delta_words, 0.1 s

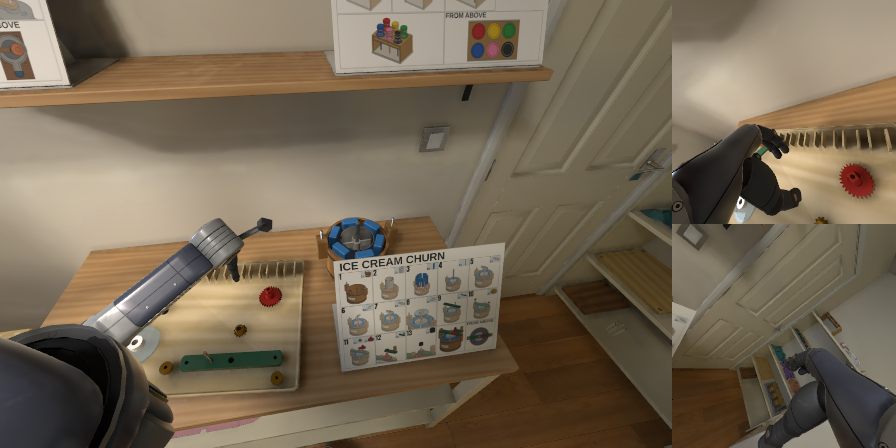R 475 318 120, 39 91 16, 53 -36 77, 96, tips 15 -12 123, 21 106 124, 4 106 125, -13 107 122, -28 104 102. L -270 554 412, -1 100 1, 64 1 -77, 51, tips 15 -14 124, 23 -80 125, 6 -80 125, -10 -40 66, -22 -39 59. Base. Camera 1597, 0 69 72, 100 0 0

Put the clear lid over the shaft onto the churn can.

L left 47 down 7 near 21 ccw 3 open 1t500500500i500500500m500500500r500500500l500500500 B500500500
